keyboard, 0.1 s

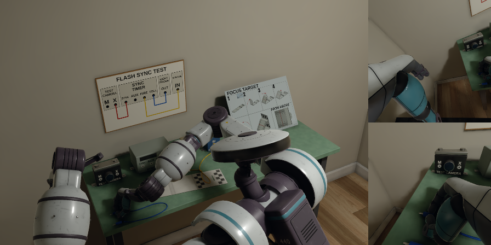R -366 1163 1223, -51 83 -23, -42 0 91, 0, tips 26 43 132, 27 68 135, 9 54 89. L -436 836 959, 0 100 0, 72 0 -69, 119, tips 22 14 152, 30 -130 154, 6 -130 154. Base. Camera 1162, -3 50 86, 100 6 0

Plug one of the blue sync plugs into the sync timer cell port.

R> r3 index 1 0 -1 middle 0 0 -1
